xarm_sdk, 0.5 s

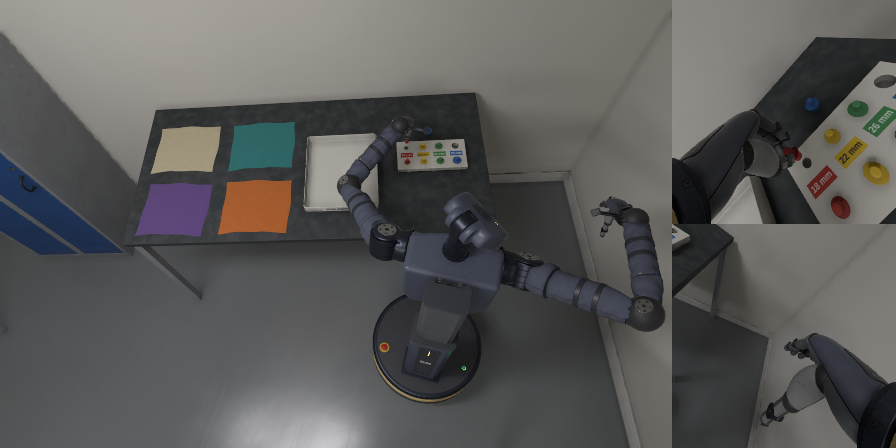R 373 -483 226, 0 0 -100, 100 0 0, 96, tips 15 -12 123, 21 106 124, 4 106 125, -13 107 122, -28 104 102. L 687 272 97, 1 0 -100, -100 0 -1, 5, tips 15 -36 124, 23 -57 125, 6 -54 125, -10 -42 56, -22 -42 51. Base. Camera -574 76 1734, 42 21 -88, 27 -96 -9
right.set_servo_cartesian([373.2, -482.8, 226.0, -180.0, -0.1, 90.1])
right.set_gripper_position(850)
right.move_thumb(14.9, -12.0, 123.1)
right.move_index(21.1, 105.6, 124.2)
right.move_middle(3.9, 106.2, 125.3)
right.move_ring(-12.6, 106.7, 121.6)
right.move_little(-28.2, 104.3, 102.2)
left.set_servo_cartesian([686.8, 272.4, 96.8, -179.7, 0.1, -90.3])
left.set_gripper_position(40)
left.move_thumb(15.5, -35.9, 124.4)
left.move_index(23.5, -56.7, 125.2)
left.move_middle(5.5, -54.1, 125.4)
left.move_ring(-10.1, -42.4, 56.0)
left.move_little(-21.7, -41.6, 51.3)
base.move(0.0, 0.0, 0.0)

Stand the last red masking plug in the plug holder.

right.set_servo_cartesian([373.7, -483.0, 225.6, -180.0, -0.1, 90.0])
left.set_servo_cartesian([679.3, 271.6, 79.0, -179.9, 0.2, -90.9])
left.set_gripper_position(0)
left.move_thumb(15.5, -45.9, 121.4)
left.move_index(22.5, -51.7, 123.2)
left.move_middle(5.6, -47.8, 122.3)
left.move_ring(-10.5, -42.0, 56.5)
left.move_little(-21.2, -41.6, 51.3)
